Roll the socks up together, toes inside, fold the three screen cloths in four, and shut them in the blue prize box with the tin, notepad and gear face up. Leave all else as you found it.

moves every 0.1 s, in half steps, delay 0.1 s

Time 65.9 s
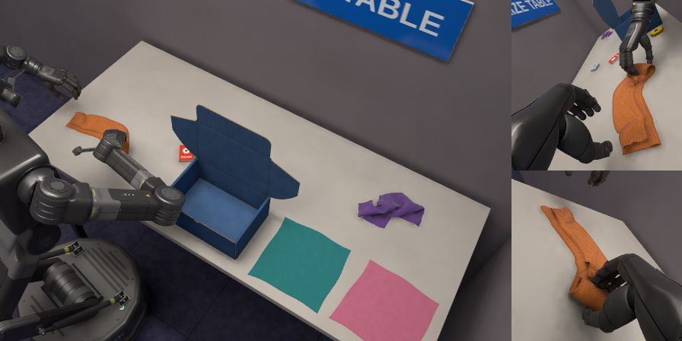C554 R384873538497598520487480597042t515518624i521575625m504575625r487576622l472578609e446828450 L338851582534594494407535515050t515486625i521421625m504420625r488420622l473418609e240778560

hold
Rr500499500
Rt500503500i500499500r500495500l500495500
R503504497t501507499i500497500m500498500r500494500l500494500
Rt501510499i500495500
Rm500497500r500497500l500497500
Rt500506499i500496499m500497499r500497500l500497500
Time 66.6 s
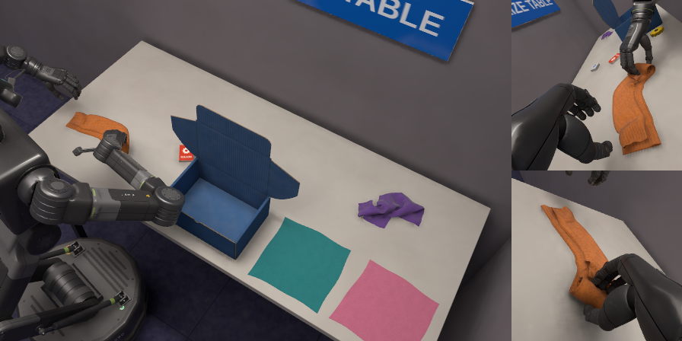C554 R384873538497598520487480597031t516527624i521571625m504573625r487570622l472572609e446829450 L338851582534594494407535515050t515486625i521421625m504420625r488420622l473418609e240778560

Rt500502500m500497500r500496500l500496500
Rt500502500i500497500m500497500
Rt500503500
Rt500504499i500497500m500497500r500498500l500498500
R501500499t500504499i500496499r500497500l500497500
Rt500504499m500497499r500497500
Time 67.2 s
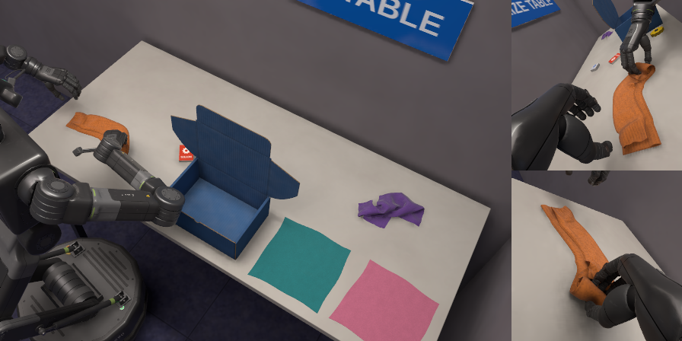C554 R384874538497598520487479597020t516532623i521566625m504568625r487565622l472566609e446829450 L338851582534594494407535515050t515486625i521421625m504420625r488420622l473418609e240778560

hold
Ri500498500m500498500r500498500l500499500
hold
Rt500502500i500498500m500498500l500499500
R501502499i500497500r500498499l500499500
Rt500502500m500498500l500499500
Rt500503500m500498500r500498500l500498500
Ri500497499m500498500r500498500
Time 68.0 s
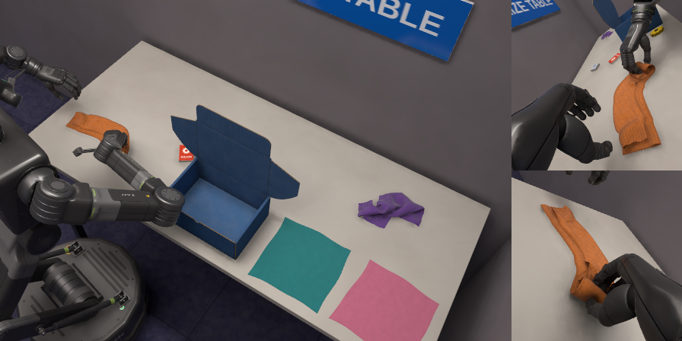C554 R384874538497598521487479597014t516535623i521564625m504565625r487561622l472562609e446829449 L338851582534594494407535515050t515486625i521421625m504420625r488420622l473418609e240778560

Rt500503499i500496499m500497500r501497500l500498500
Rt500503499
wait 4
R501492501490498499500t499503499 L497498503e497504497
R500484506480496497500l500499500 L492498506e496506496
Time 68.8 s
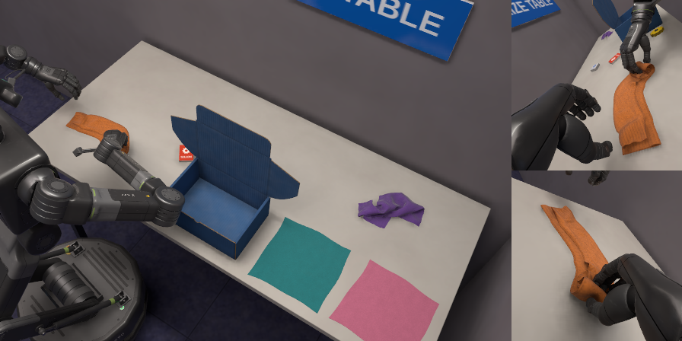C554 R384873538498598518487482597013t516536623i521563625m504564625r488560622l472562609e446828451 L338851582534594495407535516050t515486625i521421625m504420625r488420622l473418609e240778560

R500480508473496496500 L490498507e496504496
R499478510473496496500m500498500r500499500 L492498508e497500497
R499480510473496496500i500498500 L492500506e497502497
R500480511473496496500 L492500506
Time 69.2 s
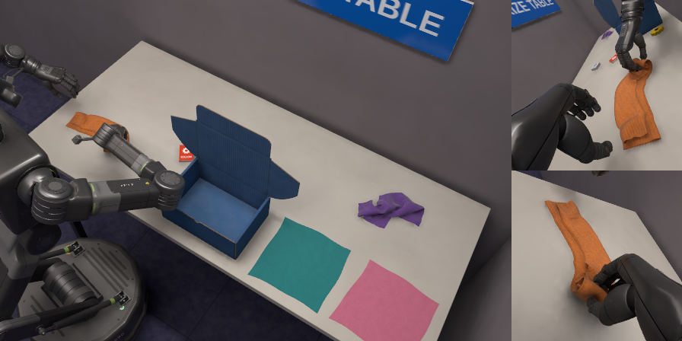C554 R384870539500600500484500599011t516536622i521562625m504562625r488559622l472561609e446819461 L336851584534594494407535515050t515486625i521421625m504420625r488420622l473418609e239778559

R500482511473496496500t500503500i500497500r500499500 L493498504
R500484511473496496500i500497499r500498500l500499500 L493498507
R497488511476496496500m500498499 L493498507
R496488513476494496500t500504499i500497499r500498500l501498500 L494498506
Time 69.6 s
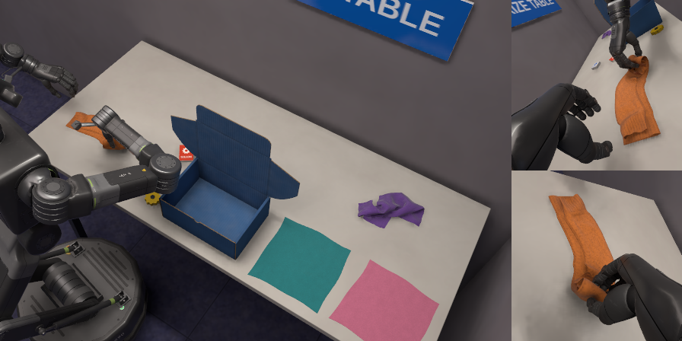C554 R383867541504598481481520596010t515536623i521561625m504562625r488558622l472560609e443812471 L334851586534594494407535515050t515486625i521421625m504420625r488420622l473418609e239778558

R496490513477492494500 L494498503
R496490513477492494500 L494496506
R496492516476492493500e468474547 L494496506
R496492516476492493500e463474548 L494498506
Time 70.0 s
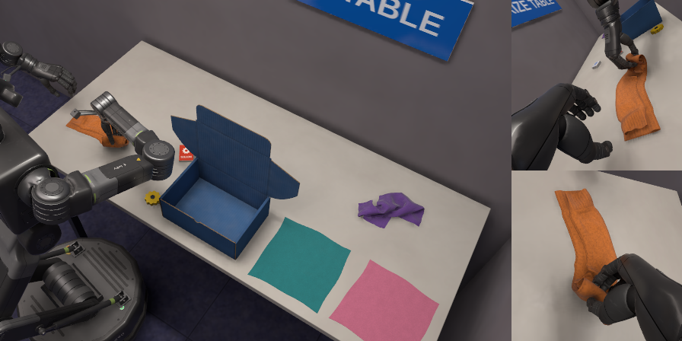C554 R383865544509593465477537590009t516536623i521560625m504561625r488557622l473558609e437808480 L333851587534594494407535515050t515486625i521421625m504420625r488420622l473418609e239778558

R494492517477492494500 L493498504
R493494516477492494500 L494498506
R494496517477492494500 L494498506
R494498517479494493500 L494498506
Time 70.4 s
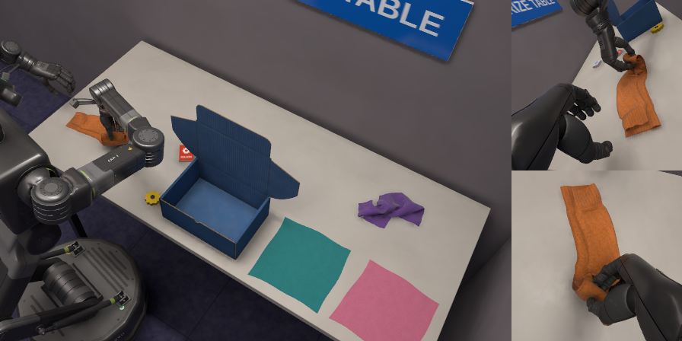C554 R381864547516585450474552581009t516536623i521560625m504561625r488557622l473558609e429804489 L331851589534594494407535515050t515486625i521421625m504420625r488420622l473418609e239778558

R494500517477492492500 L493498504
R492500517477490492500 L493498504
R490502518479490490500 L493498504
R489504520479490490500 L493496507
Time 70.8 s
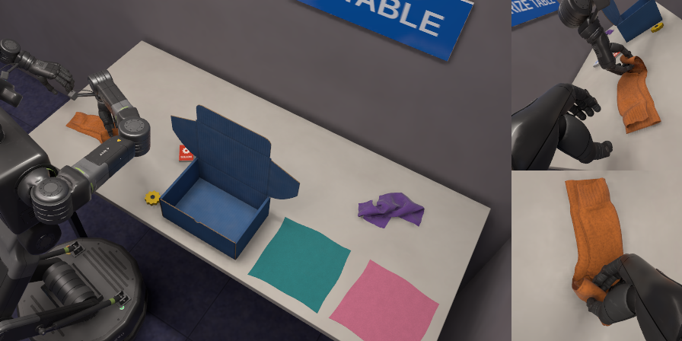C554 R380864551524575438473566570009t516536623i521560625m504561625r488557622l473558609e416803497 L330851590534594494407535515050t515486625i521421625m504420625r488420622l473418609e239778558

R489504520479490490500 L492496508
R492504514483492492500e421510528 L492498508
R496502507e453514513 L492498506
L494498506
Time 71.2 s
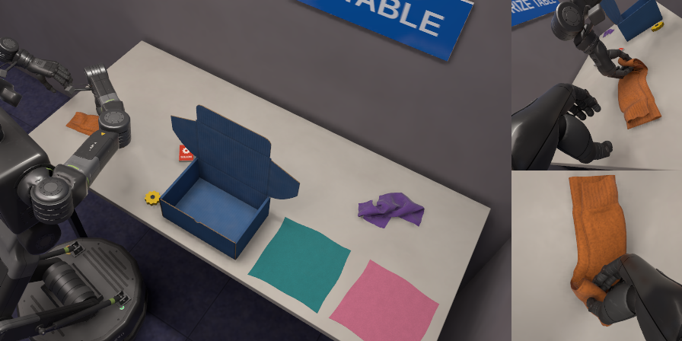C554 R378865554531566431474576560009t516536623i521560625m504561625r488557622l473558609e402804503 L328851592534594494407535515050t515486625i521421625m504420625r488420622l473418609e239777558

R503498497500500500500 L497496503
hold
hold
hold
hold
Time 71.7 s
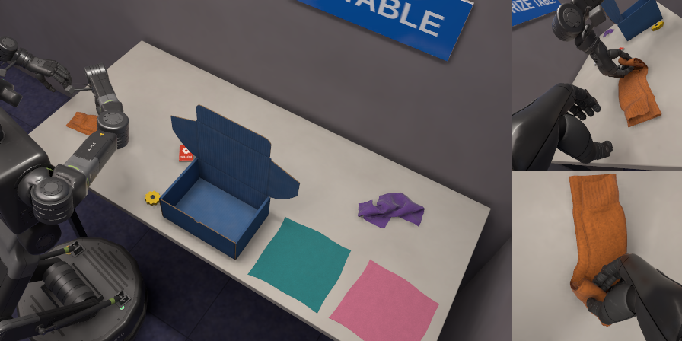C554 R379865554531565431474576560009t516536623i521560625m504561625r488557622l473558609e402805503 L327851593534594494407535515050t515486625i521421625m504420625r488420622l473418609e239777558

R494498506506496503500
R489500514513490507500 L501498499
R486502517516488510500
R487504513516490510500
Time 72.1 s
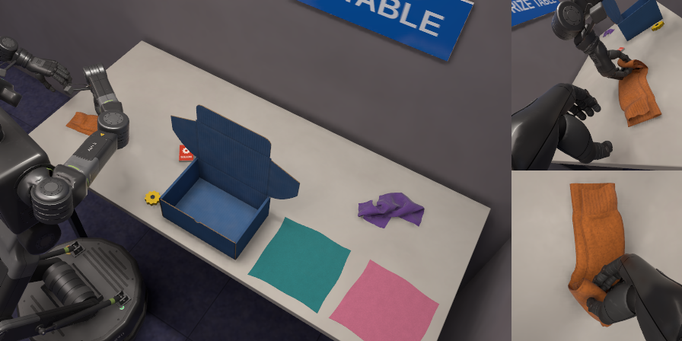C554 R376866557532571437467570563009t516536623i521560625m504561625r488557622l473558609e403805502 L327851593534594494407535515050t515486625i521421625m504420625r488420622l473418609e239778558

R490504510514490508500
R492504508513490507500
R493506507513490507500t500504499
R494506506513490507500
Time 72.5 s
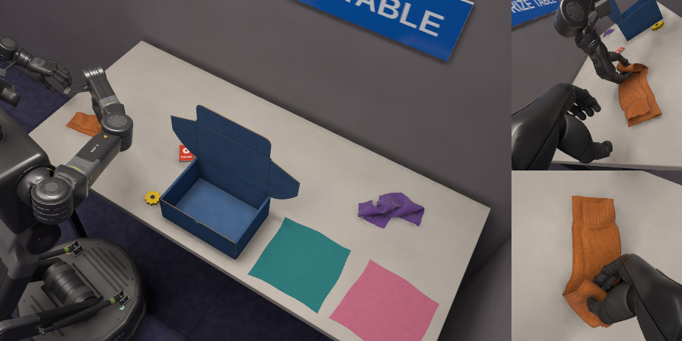C554 R374867559532578447459562567009t516537623i521560625m504561625r488557622l473558609e406806501 L327851593534594494407535515050t515486625i521421625m504420625r488420622l473418609e239778558

R497508503514490508500
R497508500513492507500t500504499m500498500
R499506499508496506500
R499502499503498503500
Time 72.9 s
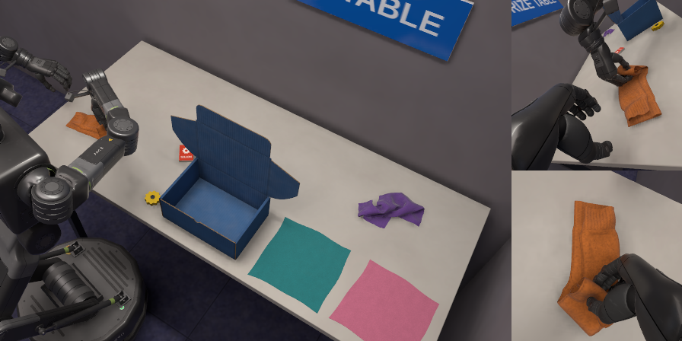C554 R374869560531584455453555569009t516537623i521561625m504561625r488557622l473558609e410808499 L327851593534594494407534515050t515486625i521421625m504420625r488420622l473418609e239778558

Ri500496499r500499499
Rt500504499
Rl500499500
hold
R500498500504498501500t499503499i499497499l499500500
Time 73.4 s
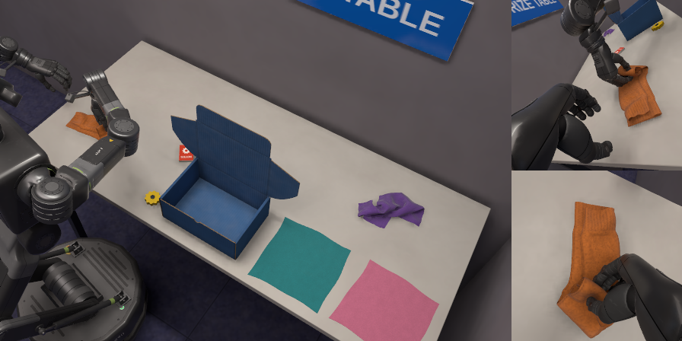C554 R373870561531584455452554569008t516537623i521560625m504561625r488556621l473558609e410809499 L327851593534594494407535515050t515486625i521421625m504420625r488420622l473418609e239778558

R496498501508496506500t499500500i499499500m500499500r500503500l500503500
R494500503513494510500t499492501i500504500m500504500r500509500l500507500
R493500504514494511500t499494501i500503500m500502500r500507500l500507500
R493500504514494511500t499490501i500506500m500506500r500508500l500508500
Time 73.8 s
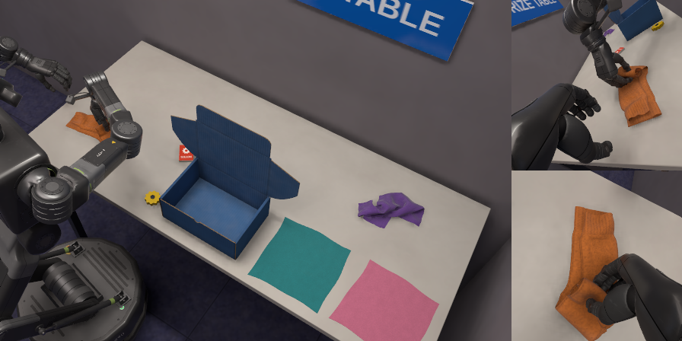C554 R372870562528589463447546571017t515531624i521563625m504563625r488563621l472564609e413810497 L327851593534594494407535515050t515486625i521421625m504420625r488420622l473418609e239778558

R492498503514494511500t499495500i500503500m500503500r500503500l500504500
R493498504514494511500t500494500i500505500m500505500r500505500l500506500
R493498504513494510500t500499500i500502500m500502500r500502500l500502500
R494500503513494510500t500496500i500505500m500505500r500505500l500506500
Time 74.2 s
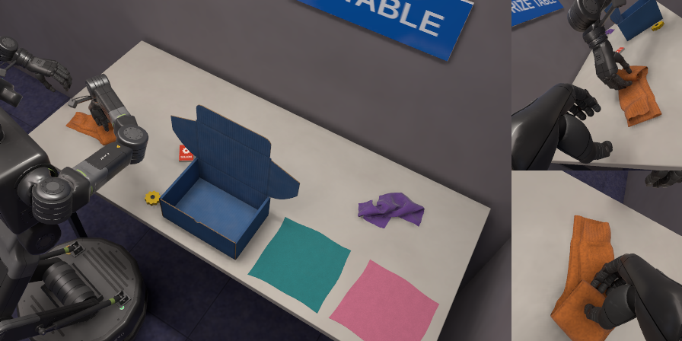C554 R370870564522594473441535572028t515525624i521569625m504568625r488569621l472570609e417813494 L327851593534594494407535515050t515486625i521421625m504420625r488420622l473418609e239778558

R494500503513496510500t500498500i500502500m500503500r500503500l500502500
R494498503511496508500t500494500i500505500m500506500r500506500l500506500e511506492
R494498503511496508500t500498500i500502500m500503500r500503500l500502500
R494498503510494510500t500495500i500505500m500505500r500505500l500506500
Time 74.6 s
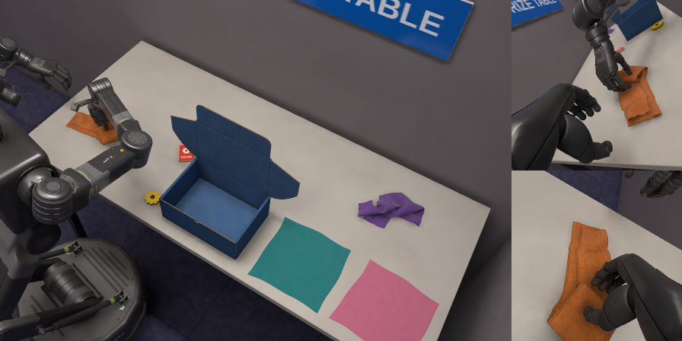C554 R369870565517597481436525573038t515521624i521573625m504573625r488574621l472575610e420815492 L327851593534594494407534515050t515486625i521421625m504420625r488420622l473418609e239778558

R496498504511494511500t500494500i500506500m500506500r500506500l500507500
R497498503508496508500
hold
hold
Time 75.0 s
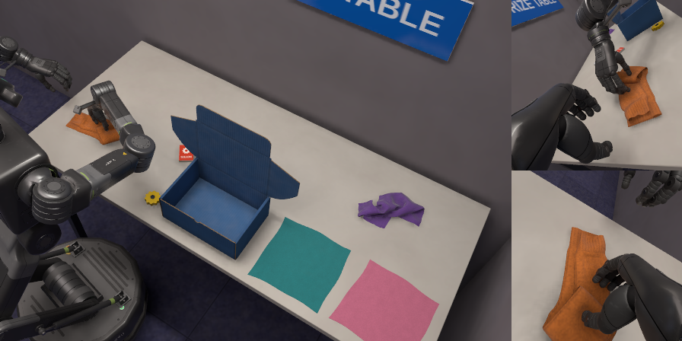C554 R368870566512598487433518572049t514515624i521579625m504579625r488580621l472582610e421817490 L327851593534594494407535515050t515486625i521421625m504420625r488420622l473418609e239778558

hold
R500486497504500504500t501497500i500503500m500502500r500502500l500502500e513484499
R501472496510500507500t501498500i500502500e524474493
R504470496511500508500t500495500i500505500m500504500r500505500l500504500e525482489
R501474496510500510500t500498500i500502500m500502500r500502500l500501500
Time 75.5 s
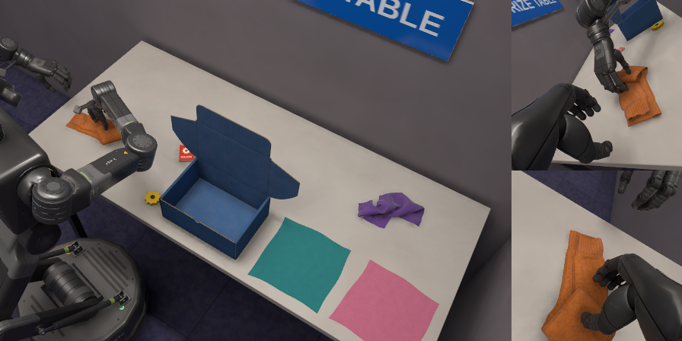C554 R368867566509599491432512573053t515513624i521581625m504581625r488582621l472584610e425813489 L327851593534594494407535515050t515486625i521421625m504420625r488420622l473418609e239777558

R503486494508502508500t500494500i500506500m500506500r500505500l500504500
R506490494508502508500t500498500i500502500m500502500r500502500l500502500
R507494493507502507500t500493500i500506500m500507500r500507500l500506499
R510494490507502507500t500498500i500502500m500502500r500502500l501502499
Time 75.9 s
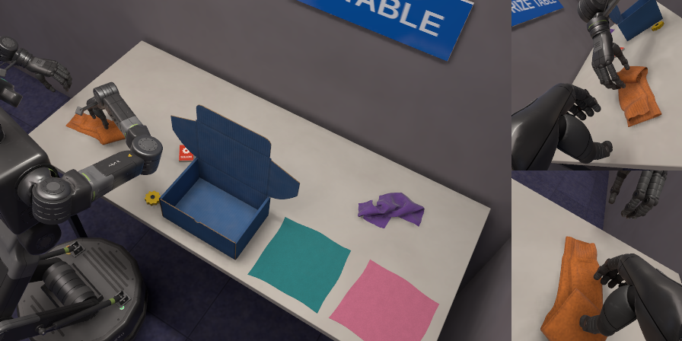C554 R368864565503600497433504574063t515508624i521586625m504586625r488586621l472588609e429815485 L327851593534594494407535515050t515486625i521421625m504420625r488420622l473418609e239778558

R514496486506502506500t500493500i500506500m500507500r500506500l500505498
R517496483506502506500t500498500i500502500m500502500r500502500l500502499
R517496480506502506500t500493500i500507500m500507500r500507500l500507497
R520496480508502506500t500497500i500502500m500502500r500502500l500505498
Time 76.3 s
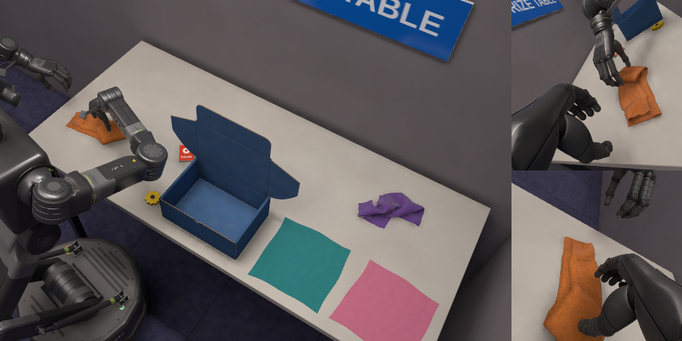C554 R371864563499600501434498575074t515503624i521591625m504592625r488592621l473590609e433817480 L327851593534594494407535515050t515486625i521421625m504420625r488420622l473418609e239778558

R521498479508502506500t500493500i500507500m500507500r500507500l499509496
R521498479506502506500t500495500l499507497
R516498484l499506497
R507498493
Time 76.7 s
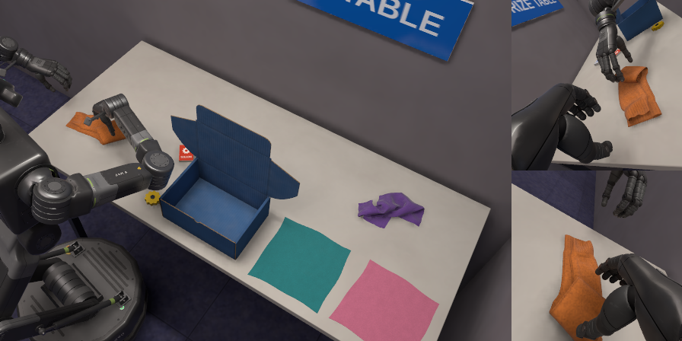C554 R375864559495600507435492576089t515495624i521599625m503599626r487599622l473596607e438819474 L327851593534594494407535515050t515486625i521421625m504420625r488420622l473418609e239778558

hold
hold
R503506497500506500500t500499500i500501500m501501500r500501500l499504498
R504512496501512501500r500502500l499505498
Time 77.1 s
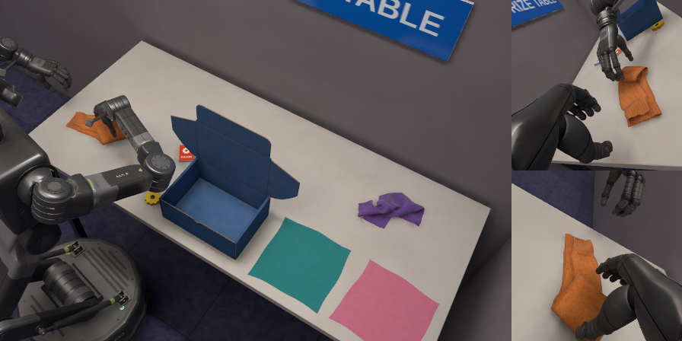C554 R375864559495600506435492576090t515494624i521599625m503599625r487600622l473596606e438819474 L327851593534594494407535515050t515486625i521421625m504420625r488420622l473418609e239778558

R504518496501514501500i500501500m500501500
R501516496500514500500t500499500i500501500m500502500
R500516497500514500500m500501500
R501516499500514500500e499506499
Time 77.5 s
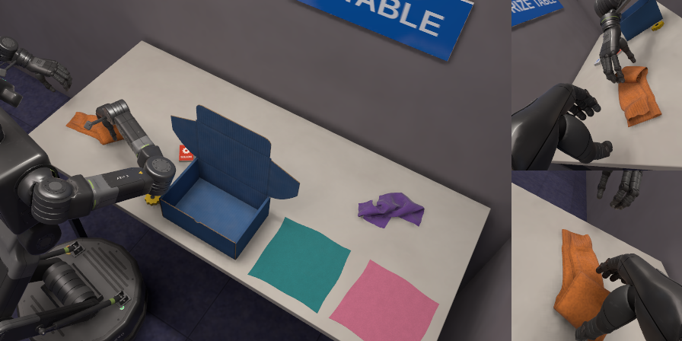C554 R376867559495600507443491582093t515493624i521601625m504601626r487601622l472600605e438822472 L327851593534594494407534515050t515486625i521421625m504420625r488420622l473418609e239778558

R503518497500510500500
R503516497
R501518499500502500500
R501516499500502500500
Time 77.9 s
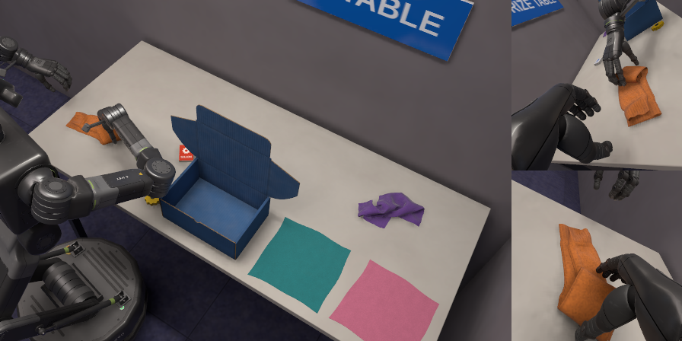C554 R376871559495600507448491585094t515492624i521601625m504601626r487601622l472600605e437824471 L327851593534594494407535515050t515486625i521421625m504420625r488420622l473418609e239778558

R500508500
hold
R501498499
hold
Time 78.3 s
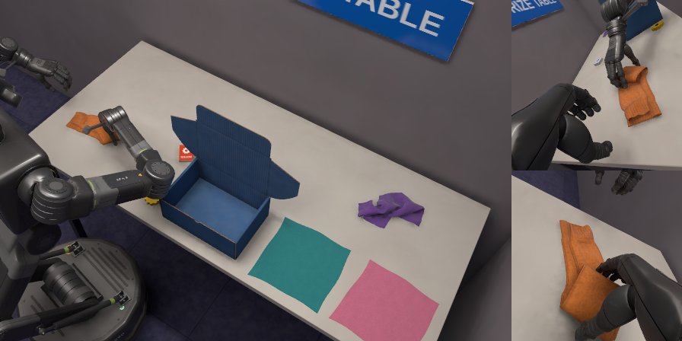C554 R376873559495600507449491585094t515492624i521601625m504601626r487601622l472600605e437825471 L327851593534594494407535515050t515486625i521421625m504420625r488420622l473418609e239778558

hold
R501498496t500502501i500499501r500498500l500499500
R503498494t501506501i500496501m500499500r500496500l500497501
R504498493503502500500t500504500i500495500m500496500
R504498493m500495500r500495500l500499501
R504498493501500501500i500498499m500495500r500497500
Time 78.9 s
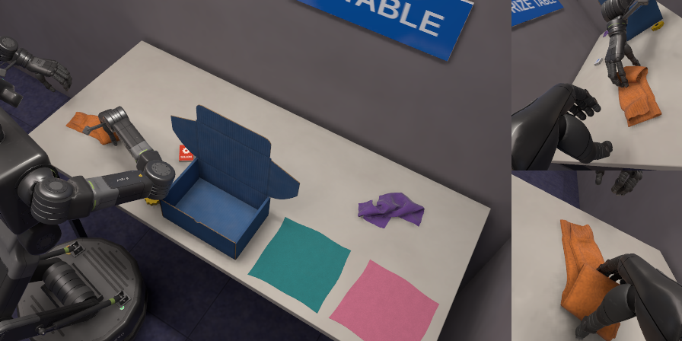C554 R376873558496600508449491586086t515496625i521596626m504598625r488598622l473594607e438825470 L327851593534594494407535515050t515486625i521421625m504420625r488420622l473418609e239778558

R504498493t500502499i500497500m500495500r500495500l500499500
R504500493t500500499i500496500m500496500r500497500
R503500492501500501500t500503500i500495500m500495500r500496500l500497501
R503498492t500504500i500496500r500497500
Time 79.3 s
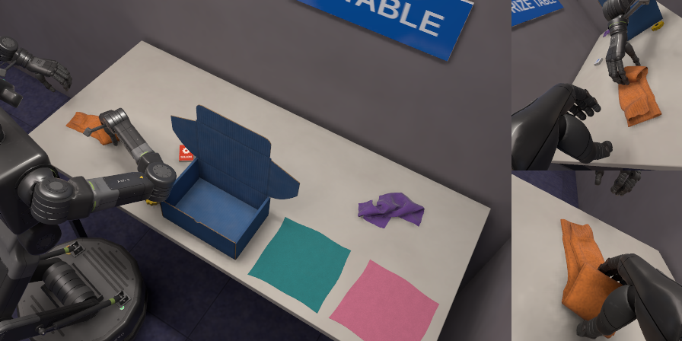C554 R377873557495599509449490586079t515498625i521593626m504593625r488592621l473593607e439825468 L327851593534594494407535515050t515486625i521421625m504420625r488420622l473418609e239778558

R504498493i500495500m500495500r500495500l500496502
R506498494501500501500t500503500
R504498493t500503500i500496500m500495500r500495500l500495501
R504498493t500503500i500497500r500497500
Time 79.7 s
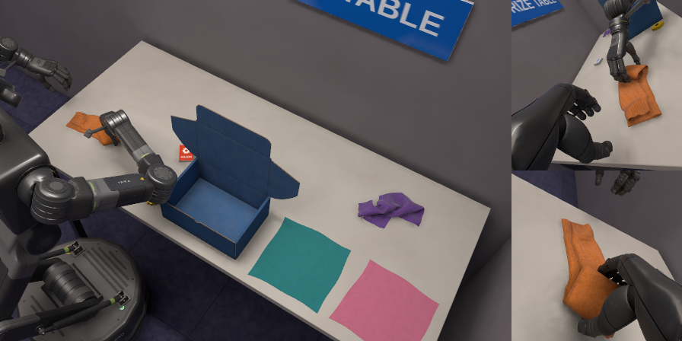C554 R378873556494599510449489585069t515503625i521587625m504587625r488587621l473589609e439826467 L327851593534594494407535515050t515486625i521421625m504420625r488420622l473418609e239778558

R503498494503500500500t500503500i500495500m500495500r500496500l500496500
R503498494t500503500
R504498493503500503500t500506500i500495500m500495500r500495500l500496500
R504498493503500503500t500504500
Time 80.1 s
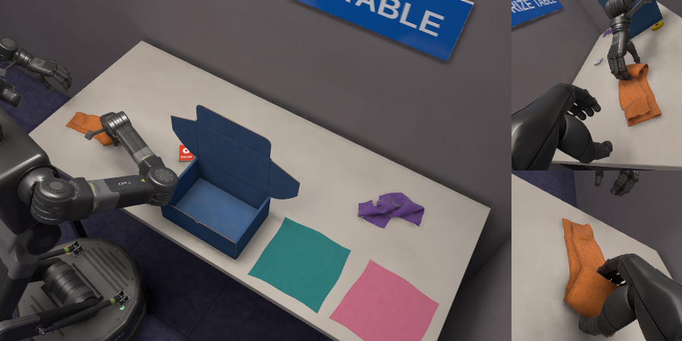C554 R378873555494599511449487585061t515507625i521582625m504582626r488583621l473584609e440826465 L327851593534594494407535515050t515486625i521421625m504420625r488420622l473418609e239778558

R504500493504500501500t500506500i500495500m500495500r500495500l500496500
R504500493504500501500
R503500492503500503500t500504500i500495500m500496500r500496500l500496500
R503500494503500503500t500504500r500497500
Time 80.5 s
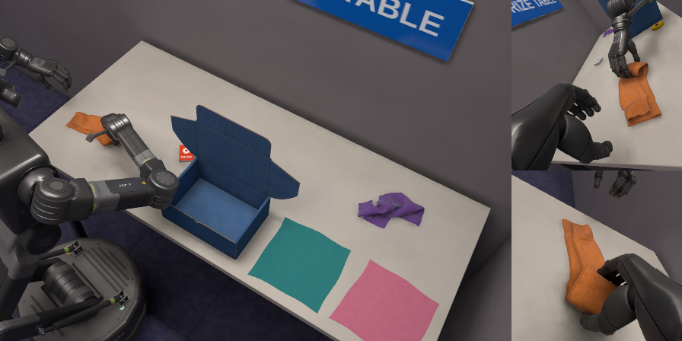C554 R379873554492599514450484585050t515512625i521577626m504577626r488578622l473580609e441827463 L327851593534594494407535515050t515486625i521421625m504420625r488420622l473418609e239778558

R503500494503500503500t500504500i500495500m500496500r500495500l500496500
R504500493504500501500t501505500l500497500
R504500493504500501500t501505500
Rt500505500
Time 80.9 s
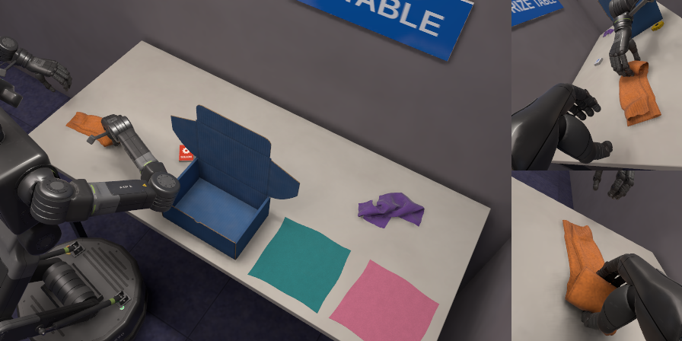C554 R380873553491598516450482585041t515516625i521572626m504573626r488573622l473575609e442828461 L327851593534594494407535515050t515486625i521421625m504420625r488420622l473418609e239778558

Rt500503500i500498500m500499500r500497500l500497500
Rt501507499i500495499m500497499r500493500l500492500
Rt501511498i500493499m500495499r500493500
Rt501509498i500494499r500495500l500494500
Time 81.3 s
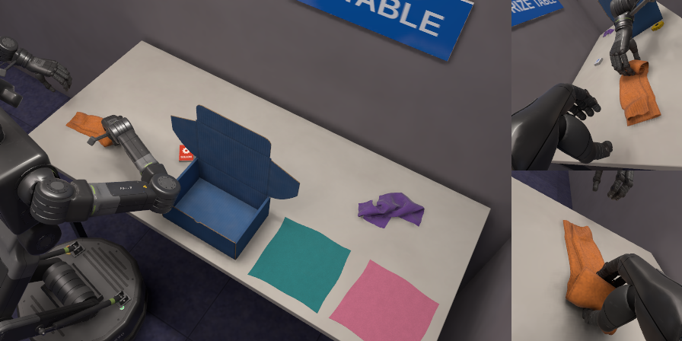C554 R380873553491598516450481584033t515522624i521569625m504571625r488568622l473570609e442828461 L327851593534594494407535515050t515486625i521421625m504420625r488420622l473418609e239778558

Rt500503500r500496500
Rm500498500r500497500l500497500
Rt500498500r500497500
Rt500499500l500497500
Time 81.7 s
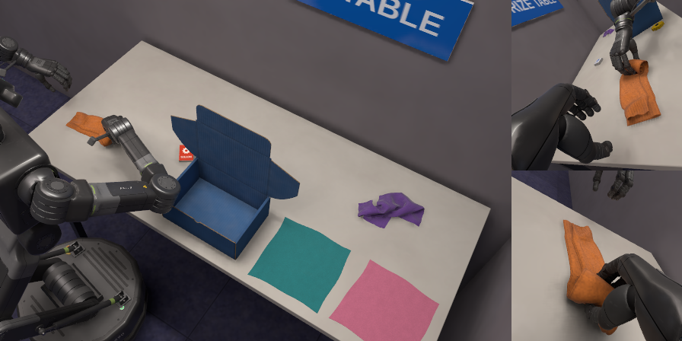C554 R380873553491598516450481584024t516526624i521565625m504566625r488562622l472564609e442828461 L327851593534594494407535515050t515486625i521421625m504420625r488420622l473418609e239778558

Rr500498500
Ri500500501
Rt500500501i500501501r500501500l500501500
Ri500503501m500502501r500507500l500508500
Rl500507500
R501500496t500503500i500500499m500499501r500503500l500503500
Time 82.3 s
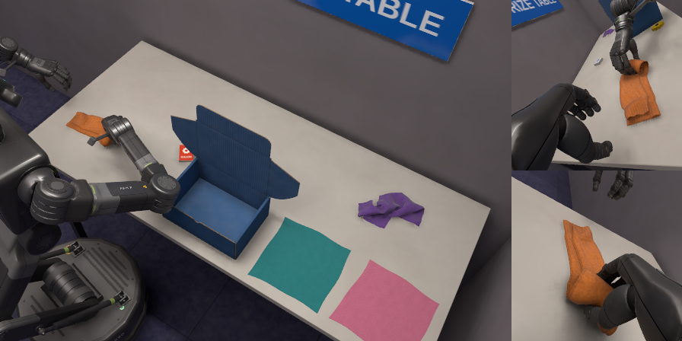C554 R380873553491598516450481584027t515525625i521567626m504568625r488567622l472569610e442828460 L327851593534594494407535515050t515486625i521421625m504420625r488420622l473418609e239778558

Rt500505499i500496499m500499500r500495500l500495500
Rt500509498i500494499m500498499r500493500l500494500
R501498499t500510498i500494499m500498499
Rl500498500
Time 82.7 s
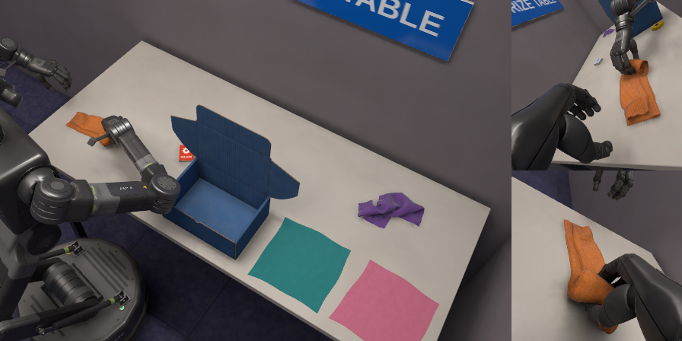C554 R380873552491598516450481584017t515532623i521562625m504566625r488562622l472563610e442828460 L327851593534594494407535515050t515486625i521421625m504420625r488420622l473418609e239778558

Rt501507498i500496499m500498499r500498500
Rt501506498i500495499m500497499l500498500
R503500497
Rt500505499r500498499
hold
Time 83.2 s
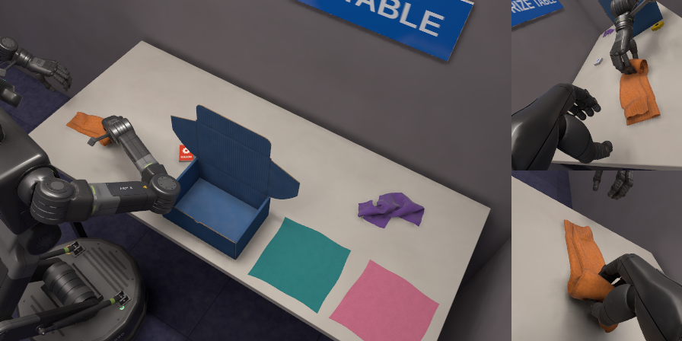C554 R380873552491598516450481584012t516535623i521561625m504563624r487560622l472561609e442828460 L327851593534594494407535515050t515486625i521421625m504420625r488420622l473418609e239778558

Rt500506499
Ri499495499m500498500r500498500l500499500
hold
Rt500507498l500499500
Ri500494499m500498500r500498500l500499500
R500496500496498499500i500495499l500499500
R497490503486494492500t501506499r500497499l500499500
R494486506477492486500t500504499i500496499l500499500
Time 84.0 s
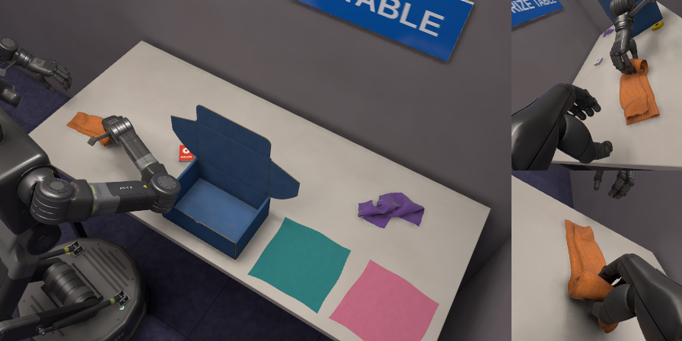C554 R380873552493599512448486584012t515535623i521561625m504562625r487558622l472559609e442826463 L327851593534594494407534515050t515486625i521421625m504420625r488420622l473418609e239778558

R492484508475490483500t500503499l500499500
R492486508475490483500t500502499i500497499r500498500l500499500
R493488507475490483500t500501500
R493490507476490482500i500498500
